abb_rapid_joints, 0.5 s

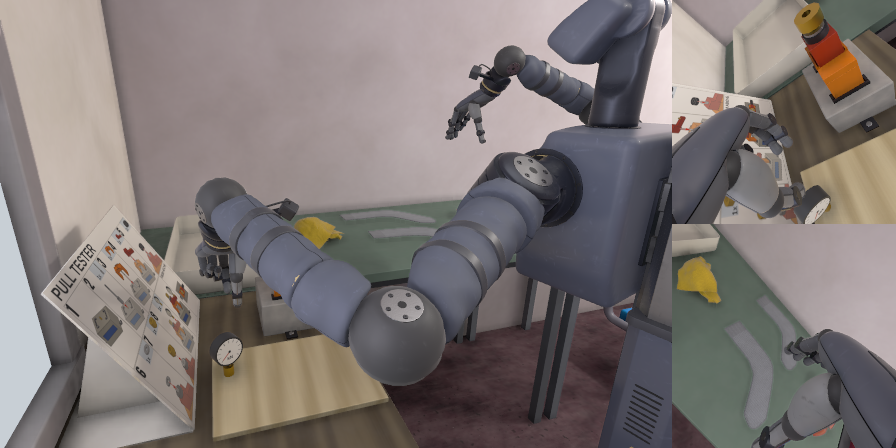R joints 111 46 -75 112 81 -97 64, 500 -169 366, 0 0 -100, 100 0 0, 96, tips 15 -12 123, 21 106 124, 4 106 125, -13 107 122, -28 104 102. L joints 125 115 -109 104 92 -71 -22, 361 573 155, 0 0 -100, -98 18 0, 42, tips 16 -18 124, 24 -76 125, 6 -75 125, -10 -40 66, -22 -39 59. Torso joints 606. Base. Camera -293 768 505, 80 -51 -32, -54 -84 -1
T_ROB_R: MoveAbsJ [111.2,46.4,-74.9,111.9,81.2,-97.3,63.5], vmax, fine, tool0;
T_ROB_R: g_MoveTo 96.0;
T_ROB_R: Set_thumb [14.9,-12.0,123.1];
T_ROB_R: Set_index [21.1,105.6,124.2];
T_ROB_R: Set_middle [3.9,106.3,125.3];
T_ROB_R: Set_ring [-12.5,106.7,121.6];
T_ROB_R: Set_little [-28.1,104.4,102.2];
T_ROB_L: MoveAbsJ [124.6,115.4,-108.9,103.7,92.3,-71.3,-21.7], vmax, fine, tool0;
T_ROB_L: g_MoveTo 42.4;
T_ROB_L: Set_thumb [15.6,-18.2,123.9];
T_ROB_L: Set_index [24.0,-75.8,125.1];
T_ROB_L: Set_middle [6.3,-75.3,125.2];
T_ROB_L: Set_ring [-9.8,-40.4,66.1];
T_ROB_L: Set_little [-21.6,-39.3,59.2];
Set_torso [606.1];
Set_base [0.0,0.0,0.0];

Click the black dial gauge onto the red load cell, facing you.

T_ROB_R: MoveAbsJ [111.1,46.4,-74.9,111.9,81.2,-97.3,63.6], vmax, fine, tool0;
T_ROB_L: MoveAbsJ [122.5,122.3,-111.4,107.9,76.8,-64.9,-1.3], vmax, fine, tool0;
T_ROB_L: Set_thumb [15.7,-18.0,123.9];
T_ROB_L: Set_index [24.0,-75.9,125.0];
T_ROB_L: Set_ring [-9.9,-40.5,65.7];
T_ROB_L: Set_little [-21.4,-39.3,58.9];
